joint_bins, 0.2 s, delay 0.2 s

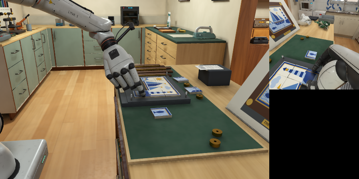R joints -44 8 107 -75 97 130, 547 201 53, 50 0 -86, -2 -100 -1, 19, tips 21 38 177, 21 93 178, 9 64 89, -14 61 80, -31 60 72. Torso joints 330. Base. Camera 421 -562 346, 12 93 -36, 99 -13 1

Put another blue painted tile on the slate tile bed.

128 128 128 128 128 128 7 127 116 130 126 141 130 128 126 135 128 125 137 129 125 133 128 128 128 128
